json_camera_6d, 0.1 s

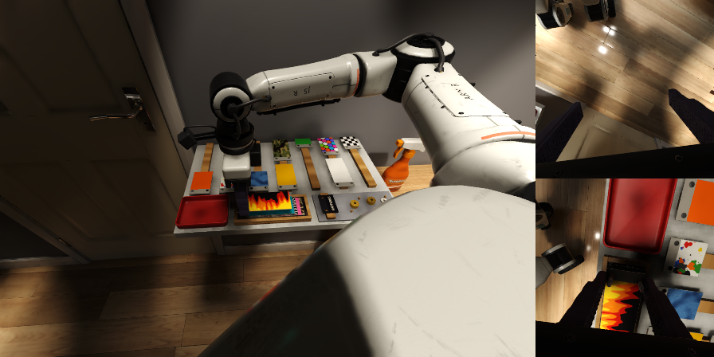R -58 53 519, 0 70 72, -7 -72 69, 55. L -404 133 160, 0 70 72, -76 47 -45, 128. Base. Head -40 46. Camera 462, 0 -70 -72
{"right": {"position": [-0.058, 0.053, 0.519], "rotation": [-0.997, 0.057, -0.049, -0.075, -0.716, 0.694], "gripper": 0.055}, "left": {"position": [-0.404, 0.133, 0.160], "rotation": [0.649, 0.547, -0.529, -0.761, 0.466, -0.451], "gripper": 0.128}, "base": [0.000, 0.000, 0.000], "head": [-0.706, 0.801]}

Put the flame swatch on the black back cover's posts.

{"right": {"position": [-0.058, 0.062, 0.529], "rotation": [-0.997, 0.053, -0.053, -0.075, -0.717, 0.693], "gripper": 0.044}, "left": {"position": [-0.404, 0.133, 0.160], "rotation": [0.649, 0.547, -0.529, -0.761, 0.466, -0.451], "gripper": 0.128}, "base": [0.000, 0.000, 0.000], "head": [-0.705, 0.801]}
